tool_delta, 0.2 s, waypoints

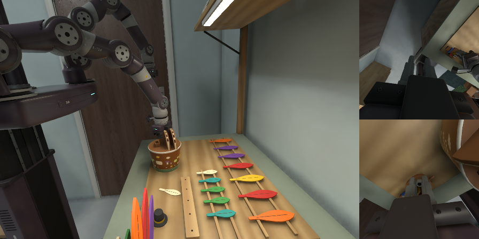R -106 374 776, -1 100 0, -47 -1 -88, 16. L -176 122 1027, 1 100 0, 43 0 -90, 24. Base. Camera 413, -2 30 96, 100 6 0

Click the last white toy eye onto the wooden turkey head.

R500500500500500500515 L500500500 B500500500
